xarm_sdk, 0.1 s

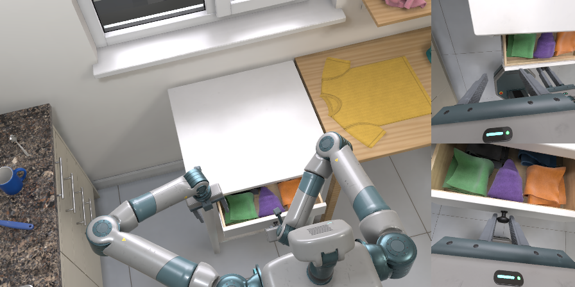R 403 0 706, 47 1 -88, 0 -100 0, 34. L 458 234 860, -6 -14 -99, 9 -99 13, 91. Base. Camera -273 254 2536, 52 -5 -85, -22 -97 -8
right.set_servo_cartesian([402.6, -0.3, 706.2, -179.7, -28.2, 0.1])
right.set_gripper_position(228)
left.set_servo_cartesian([458.5, 233.9, 860.4, 172.2, 4.2, 4.9])
left.set_gripper_position(603)
base.move(0.0, 0.0, 0.0)

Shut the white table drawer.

right.set_servo_cartesian([424.7, -1.5, 706.1, -180.1, -31.3, -0.2])
right.set_gripper_position(0)
left.set_servo_cartesian([458.6, 233.8, 860.4, 172.3, 4.3, 4.9])
base.move(-0.1, 0.0, 0.0)
